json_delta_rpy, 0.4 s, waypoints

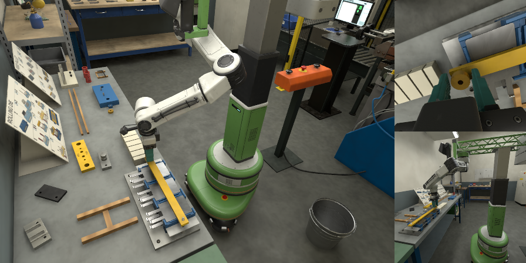R 623 236 97, 0 0 -100, 18 98 0, 38. Base. Camera 868 1013 841, -41 -68 -61, -87 48 5

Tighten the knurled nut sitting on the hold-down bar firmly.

{"arm": {"position": {"x": 0.2, "y": -0.5, "z": -0.4}, "rotation": {"roll": -0.1, "pitch": 0.6, "yaw": 49.3}}}
